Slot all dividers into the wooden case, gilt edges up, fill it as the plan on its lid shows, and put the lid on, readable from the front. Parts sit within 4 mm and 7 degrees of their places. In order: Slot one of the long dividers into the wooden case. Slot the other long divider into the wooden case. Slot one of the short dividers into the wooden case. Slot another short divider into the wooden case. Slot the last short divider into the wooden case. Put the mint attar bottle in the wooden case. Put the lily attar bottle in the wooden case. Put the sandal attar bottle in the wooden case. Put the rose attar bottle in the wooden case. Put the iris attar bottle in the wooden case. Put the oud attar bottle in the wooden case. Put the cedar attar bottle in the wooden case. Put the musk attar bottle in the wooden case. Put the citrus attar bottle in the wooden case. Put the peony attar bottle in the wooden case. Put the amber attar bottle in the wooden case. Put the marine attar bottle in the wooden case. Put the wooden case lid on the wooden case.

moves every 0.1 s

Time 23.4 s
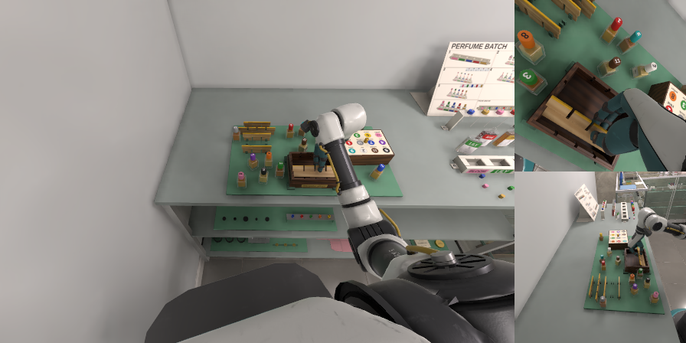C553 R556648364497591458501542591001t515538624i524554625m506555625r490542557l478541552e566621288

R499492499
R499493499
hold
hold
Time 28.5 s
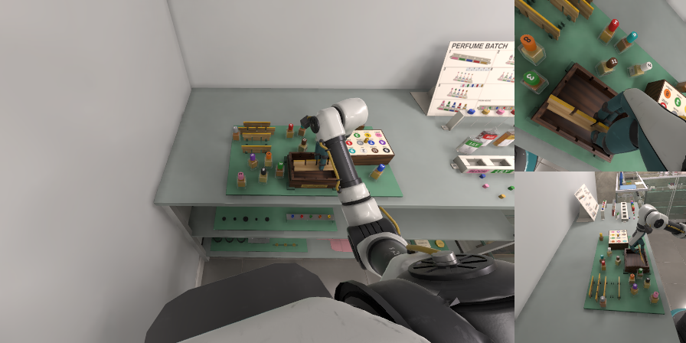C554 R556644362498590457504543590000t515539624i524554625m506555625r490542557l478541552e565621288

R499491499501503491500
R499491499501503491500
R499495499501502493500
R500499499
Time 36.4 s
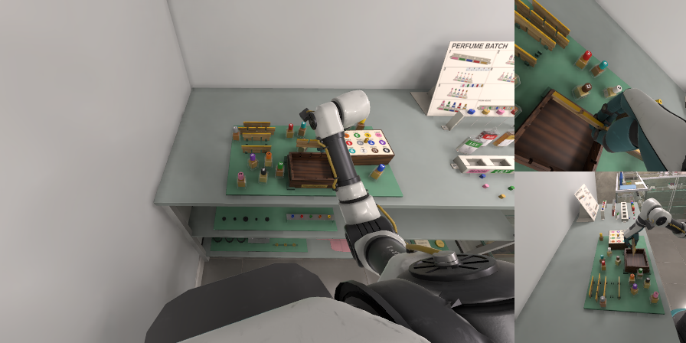C554 R557635375503599484505516599000t515542624i524551625m506552624r490543557l478541552e565620289

R501498520515499503500
R500501517513499502500
R500504512509499501500
R500508505
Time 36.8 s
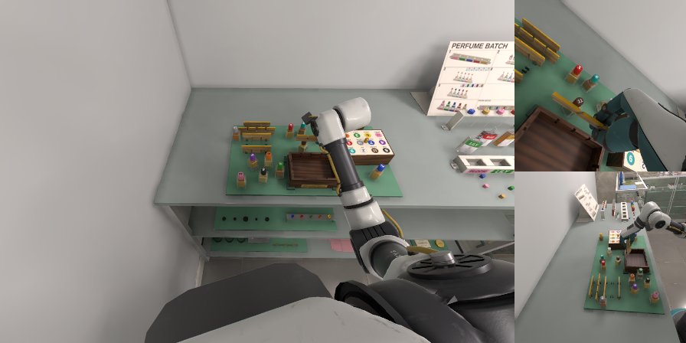C554 R557636382500600499504501600000t515542624i524551625m506552624r490543557l478541552e567621286

R499510500502500500500
R499512499
R499511499
R500511499
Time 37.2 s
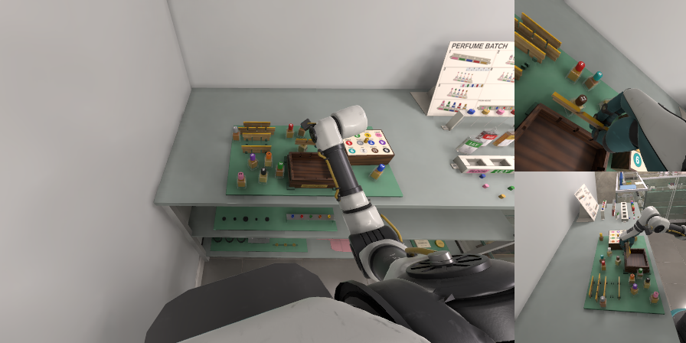C554 R558641382500600500504500600000t515542624i524551625m506552624r490543557l478541552e567622284

R499508499
R499504499
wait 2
Ri498496499
R499497499
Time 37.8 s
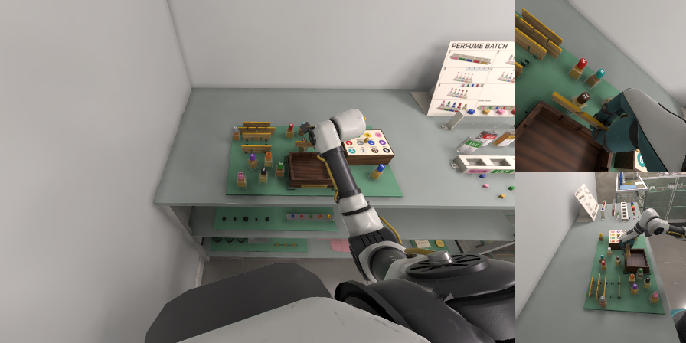C554 R558643382500600500504500600000t515542624i524551625m506552624r490543557l478541552e566623283

R499493499
R499488499i499496498
R499484499
R499485499
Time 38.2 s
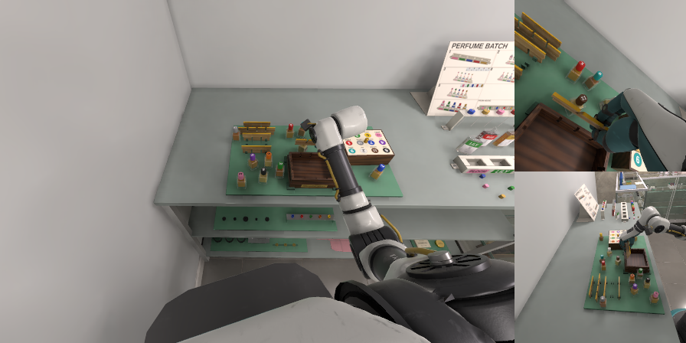C554 R558640382500600500504500600000t515542624i524551625m506552624r490543557l478541552e567622284

R499489499
hold
hold
hold
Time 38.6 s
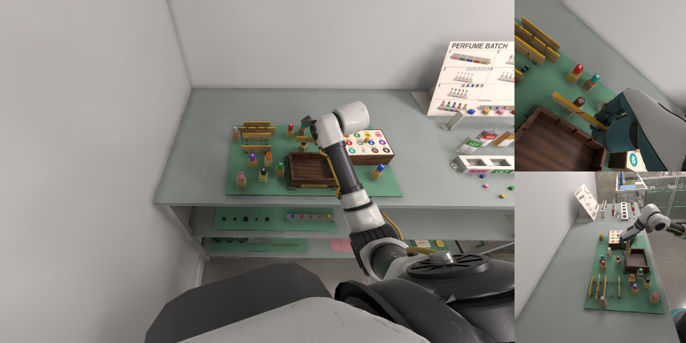C554 R557638382500600500504500600000t515542624i524551625m506552624r490543557l478541552e567622285

R499501493
R498504488
R498507484
R498507483500501500500
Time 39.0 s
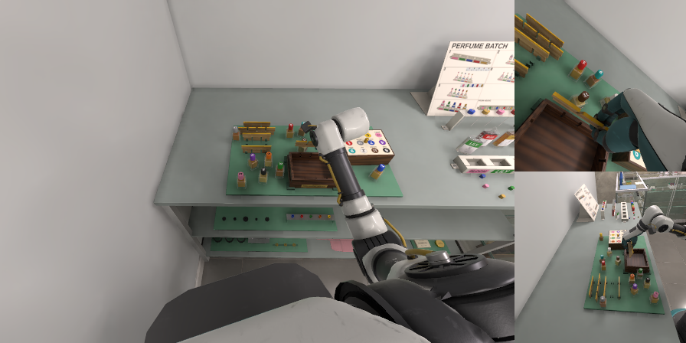C554 R557640378500600500504500600000t515542624i524551625m506552624r490543557l478541552e568623282

R498507483
R497506484
R497506484
R497507485
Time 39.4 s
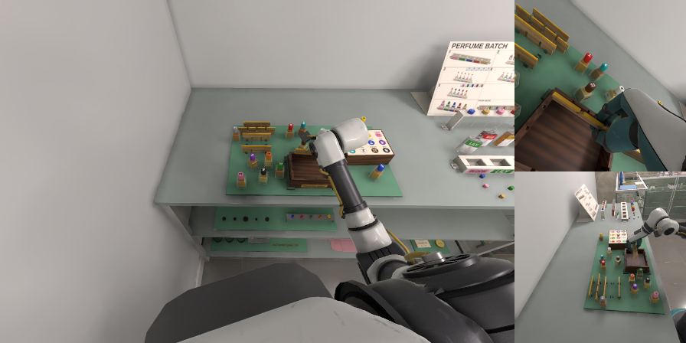C554 R556643372500600500505500600000t515542624i524551625m506552624r490543557l478541552e570625276

R498508487t500504499
R498509490
R498511494
R498511497
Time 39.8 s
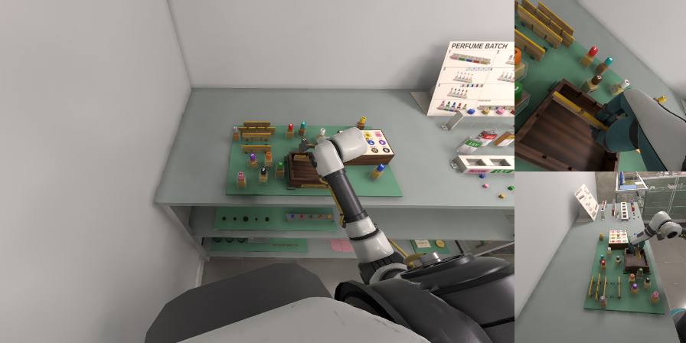C553 R556648369500600500505500600000t515542624i524551625m506552624r490543557l478541552e570627271

hold
R499502499
hold
hold
R499501500
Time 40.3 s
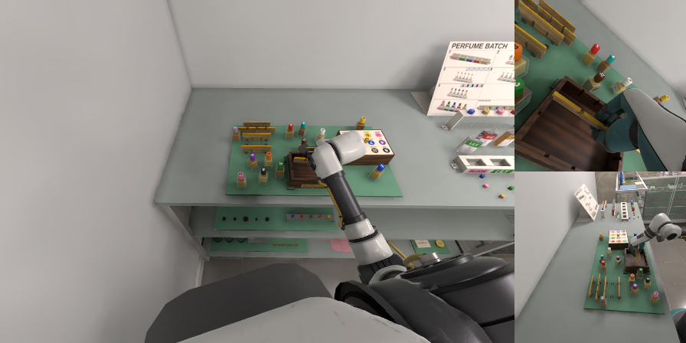C553 R556649368500600500505500600000t515542624i524551625m506552624r490543557l478541552e570627270

R499504500
R499506500
R500506499
R500505499
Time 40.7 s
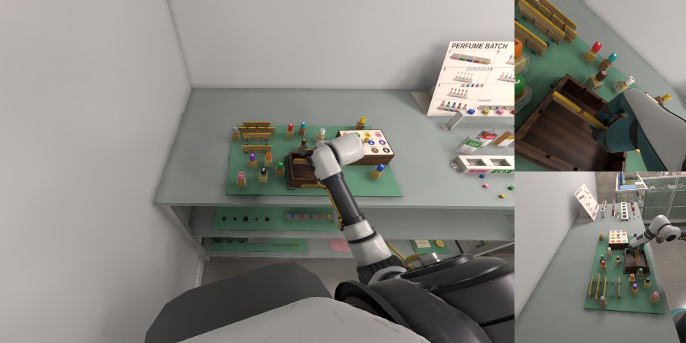C554 R556652368500600500505500600000t515542624i524551625m506552624r490543557l478541552e569627269

R500504499
R499503500
R499503499
R499502499
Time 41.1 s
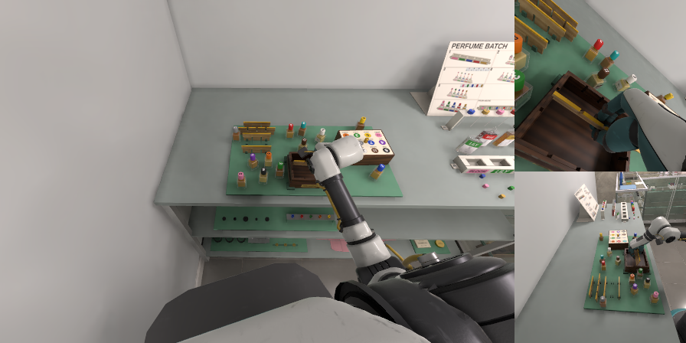C553 R556654368500600500505500600000t515542624i524551625m506552624r490543557l478541552e569628269

hold
hold
hold
R499500500500501499500
R499502500500501498500
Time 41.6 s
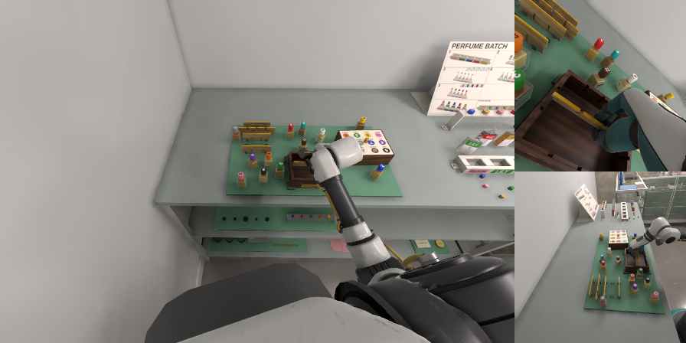C553 R556654368501600500505500600000t515542624i524551625m506552624r490543557l478541552e568628268

R499503500500500497500
R499502499500500496500
R499502499500500496500
R499502499500500497500
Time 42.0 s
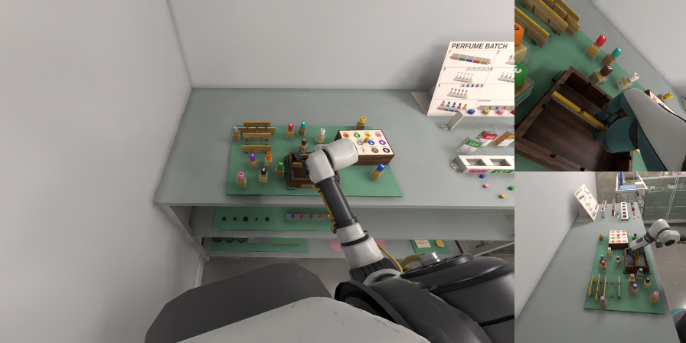C553 R556656368505600499506500600000t515542624i524551625m506552624r490543557l478541552e565629268

R499501500500500498500
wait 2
Rt500503499i499497499m500499500
Rt500501500i500499500
Rt500499500i500501500m500501500
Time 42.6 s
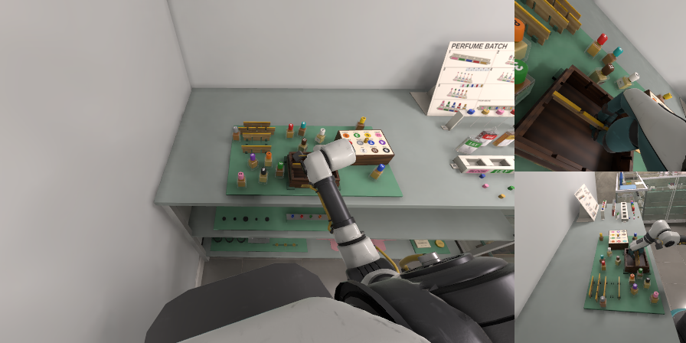C553 R556656368507600499506500600000t515541624i524551625m506551624r490543557l478541552e564629268

Rt500497500i500503500m500504500
Rt500495500i500506500m500506500
Rt500489500i500511500m500510501r500500503l500500502
Rt500491500i500510500m500508501r500500504l500499503
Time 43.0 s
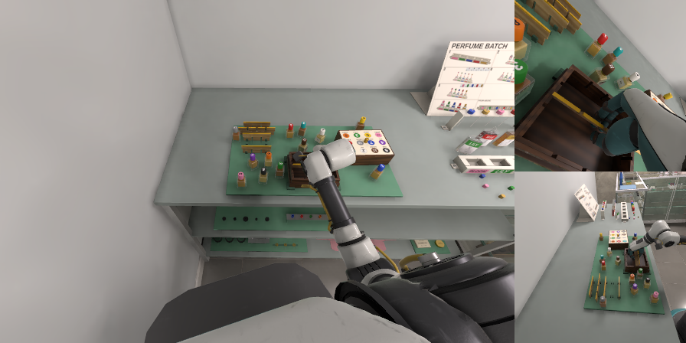C554 R556656368507600499506500600007t515535624i524558625m506558624r490542558l478541552e564629268

Rm500506501r500499504
Rr500500503l501498504
Rr500498504
Rl501499503
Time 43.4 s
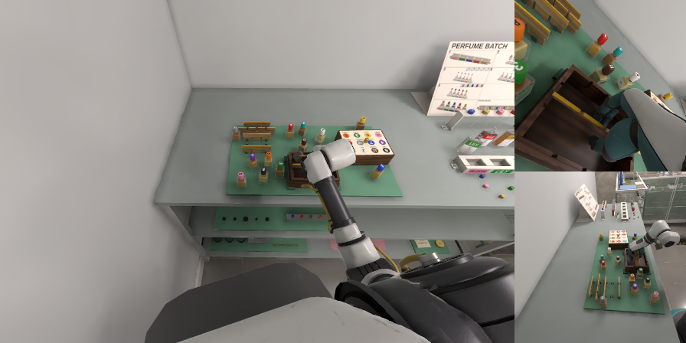C553 R556656368507600499506500600019t515530624i524564625m506564625r490541563l479539557e564629268

Rr500499503
Rl500500502
hold
R499498499
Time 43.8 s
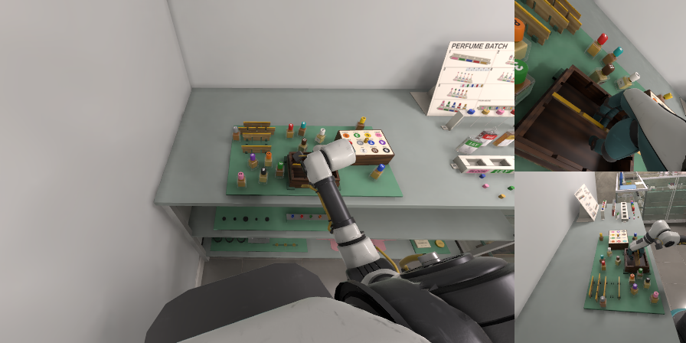C553 R556656368507600499506500600019t515530624i524564625m506564625r490540566l479539559e564629268

R499495499
R499491499501500501500
R500488498501499502500
R501487496500499503500
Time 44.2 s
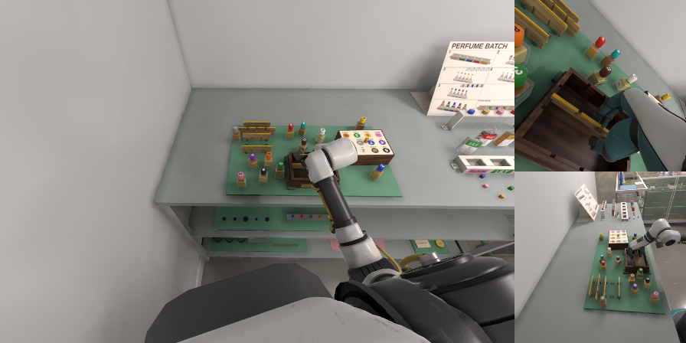C554 R556654368506600500505499600019t515530624i524564625m506564625r490541566l478539560e565629268

R501486496500499503500
R500486496500499503500
R500486497500499503500
R500486497
